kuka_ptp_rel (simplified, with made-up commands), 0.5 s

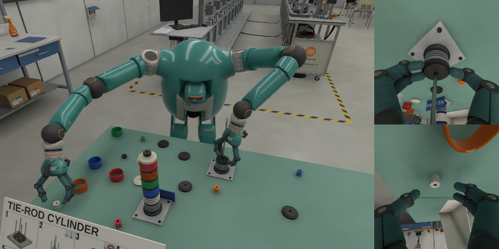R joints 85 66 -63 42 -85 52 88, 722 -506 43, 50 2 -87, 8 99 6, 64, tips 0 -41 141, 12 40 142, -12 40 142. L joints 130 60 -119 106 -73 41 92, 515 116 57, 11 -23 -97, 86 50 -2, 44, tips 0 32 130, 12 -29 130, -12 -29 130. Torso joints 408. Base. Camera 1316 -42 746, -84 0 -54, 0 100 1

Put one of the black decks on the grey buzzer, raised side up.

R: PTP_REL {A1 -0.78, A2 -1.49, A3 0.21, A4 -2.02, A5 0.34, A6 -1.04, A7 -1.29}
R: GRIP(40.5)
R: SET_thumb({thumb_x 0.0, thumb_y 11.7, thumb_z -11.6})
R: SET_index({index_x 0.0, index_y -13.7, index_z -11.4})
R: SET_middle({middle_x 0.0, middle_y -13.7, middle_z -11.4})
L: GRIP(29.2)
